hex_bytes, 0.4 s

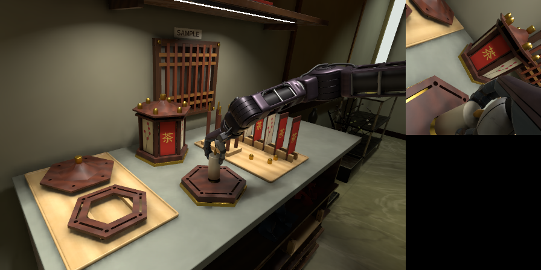R 60 339 657, 10 99 9, -68 0 73, 30, tips 15 17 104, 20 61 106, 5 59 105, -8 36 47, -18 35 43. Base. Camera 446, 2 37 93, 100 -6 0

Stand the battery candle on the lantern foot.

7FD7DE83D7D9864807CEF7F27FB803800800800800800800800800800800800800800800800
